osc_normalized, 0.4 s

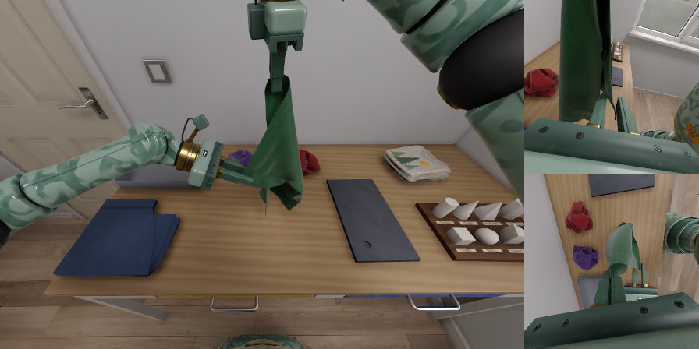R 513 -26 470, 15 -1 -99, -98 -16 -14, 2. L 444 35 285, -1 -90 -44, -100 1 1, 18. Base. Head 0 46. Camera 146 0 597, 70 0 -72, 0 -100 0

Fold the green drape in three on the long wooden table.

[0.000, 0.000, 0.000, 0.000, 0.000, 0.000, 1.00, -0.002, 0.000, 0.004, 0.013, 0.002, 0.000, 0.83, 0.000, 0.000, 0.000, 0.000, 0.000]
